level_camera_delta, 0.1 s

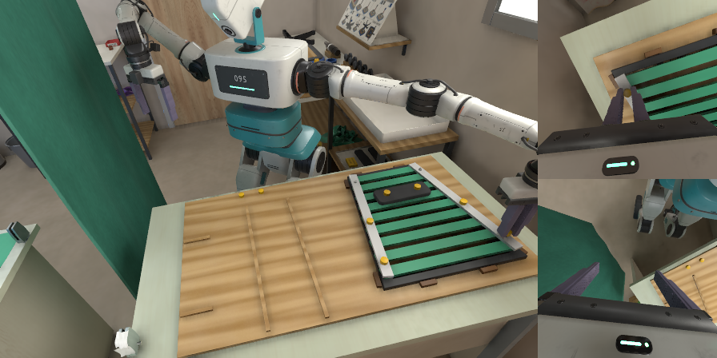R -427 459 952, 0 100 0, 87 0 -49, 128. L 553 656 510, 0 100 0, -100 0 -1, 18. Base. Camera 724, -6 64 77, 100 10 0

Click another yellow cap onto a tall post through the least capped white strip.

L500503500500500500482 B500500500
